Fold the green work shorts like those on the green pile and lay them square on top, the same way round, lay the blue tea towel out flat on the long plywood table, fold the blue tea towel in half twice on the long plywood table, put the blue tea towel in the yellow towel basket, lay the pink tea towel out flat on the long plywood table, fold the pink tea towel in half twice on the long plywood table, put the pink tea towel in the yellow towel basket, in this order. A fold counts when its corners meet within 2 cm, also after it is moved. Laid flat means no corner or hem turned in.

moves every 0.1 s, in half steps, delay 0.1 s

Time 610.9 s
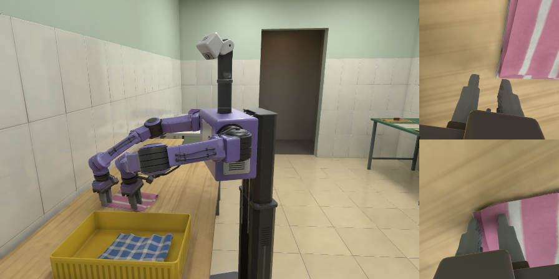C513 R374648547503600508533492594024e424566602 L417639523507598520533479592026e456559445

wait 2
R500498500
R500492500498502502500
R500482500496502501500
R500470502493502503500
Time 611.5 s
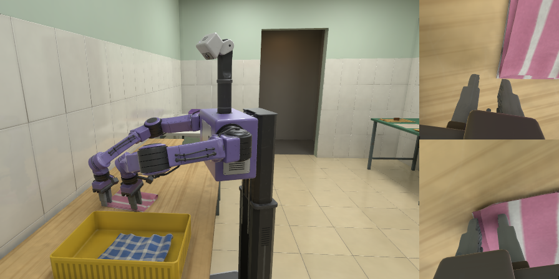C513 R374648547503600508534492594024e424565602 L417639523507598520533479592026e456559445

R502462502491500503500
R502458502491500503500
R502456502491500503500
R502458502493500503500
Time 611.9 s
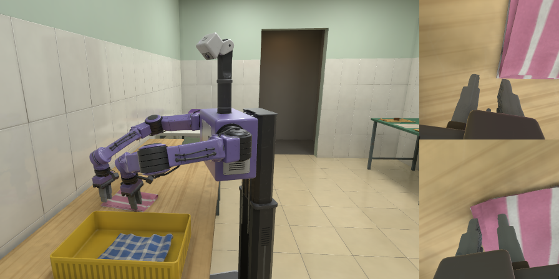C513 R374642547501600503534496594024e424562606 L417639523507598520533479592026e456559445

R500464502493500503500e502488523
R502474502
R502484502
hold
